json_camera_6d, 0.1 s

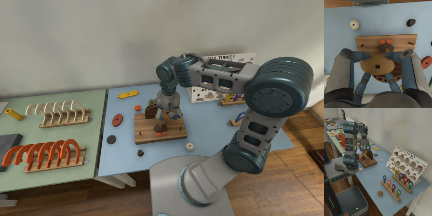R 28 24 662, 1 59 81, -77 -52 38, 64, tips 0 -42 157, 41 0 157, 0 41 157, -42 0 157. Base. Head -7 54. Camera 743, 0 -59 -81
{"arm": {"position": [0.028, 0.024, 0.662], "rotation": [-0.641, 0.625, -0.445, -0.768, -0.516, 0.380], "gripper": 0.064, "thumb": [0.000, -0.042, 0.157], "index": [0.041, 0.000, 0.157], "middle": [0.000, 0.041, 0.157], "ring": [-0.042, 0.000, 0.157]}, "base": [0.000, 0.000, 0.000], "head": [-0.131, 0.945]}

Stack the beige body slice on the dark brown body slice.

{"arm": {"position": [-0.003, 0.036, 0.656], "rotation": [-0.614, 0.643, -0.458, -0.790, -0.494, 0.365], "gripper": 0.049, "thumb": [0.000, -0.033, 0.154], "index": [0.026, 0.000, 0.153], "middle": [0.000, 0.026, 0.153], "ring": [-0.026, 0.000, 0.153]}, "base": [0.000, 0.000, 0.000], "head": [-0.130, 0.945]}
